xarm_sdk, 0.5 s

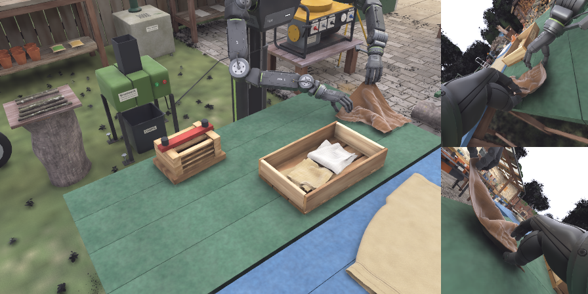R 617 -78 28, 50 21 -84, 77 33 54, 35, tips 13 17 104, 18 64 105, 3 65 105, -11 63 102, -23 65 92. L 598 91 96, 15 -22 -96, -56 78 -27, 0, tips 15 -37 102, 20 -47 105, 4 -45 104, -11 -40 102, -23 -42 92. Base. Camera 1391 -1245 858, -66 44 -60, 59 80 -6
right.set_servo_cartesian([617.0, -78.1, 27.7, 147.1, 0.3, 112.9])
right.set_gripper_position(367)
right.move_thumb(13.0, 17.0, 104.2)
right.move_index(17.8, 63.9, 105.3)
right.move_middle(3.4, 64.7, 105.4)
right.move_ring(-10.8, 63.0, 102.4)
right.move_little(-22.9, 64.5, 91.7)
left.set_servo_cartesian([598.1, 91.0, 96.3, -164.6, -0.1, -144.5])
left.set_gripper_position(0)
left.move_thumb(14.6, -36.8, 102.2)
left.move_index(20.3, -47.0, 105.1)
left.move_middle(3.8, -45.2, 104.5)
left.move_ring(-11.0, -40.5, 102.5)
left.move_little(-23.0, -42.2, 91.7)
base.move(0.0, 0.0, 0.0)

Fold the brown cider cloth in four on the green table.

right.set_servo_cartesian([618.5, -84.0, 27.1, 147.1, 0.3, 113.9])
right.set_gripper_position(421)
right.move_thumb(13.0, 12.9, 104.6)
right.move_index(17.8, 65.9, 105.3)
right.move_middle(3.4, 65.4, 105.4)
right.move_ring(-10.9, 65.5, 102.3)
right.move_little(-22.8, 67.9, 91.7)
left.set_servo_cartesian([598.2, 91.2, 96.4, -164.6, -0.1, -144.5])
left.set_gripper_position(5)
left.move_thumb(15.7, -55.6, 92.2)
left.move_index(16.9, -33.7, 99.4)
left.move_middle(4.1, -39.0, 101.3)
left.move_ring(-11.0, -41.0, 102.4)
left.move_little(-22.7, -42.6, 91.7)
base.move(-0.1, 0.0, 0.0)
